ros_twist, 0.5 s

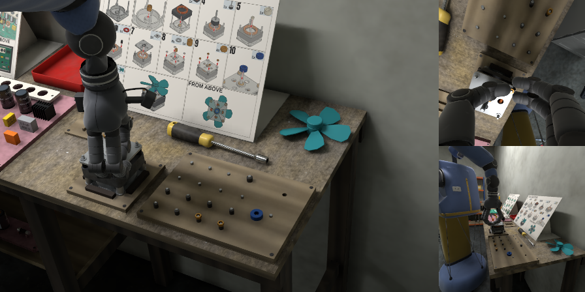R 630 -44 63, -1 -1 -100, -20 -98 1, 2, tips 0 -14 159, 15 10 160, -15 12 160. Camera 787 -917 766, 2 79 -62, 99 -9 -7

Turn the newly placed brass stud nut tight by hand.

twist: {linear: {x: -0.006, y: -0.010, z: 0.000}, angular: {x: -0.02, y: -0.01, z: -1.71}}
gripper: {position: 0.000}
thumb: {thumb_x: 0.000, thumb_y: 0.011, thumb_z: -0.005}
index: {index_x: 0.000, index_y: -0.008, index_z: -0.004}
middle: {middle_x: 0.000, middle_y: -0.007, middle_z: -0.003}
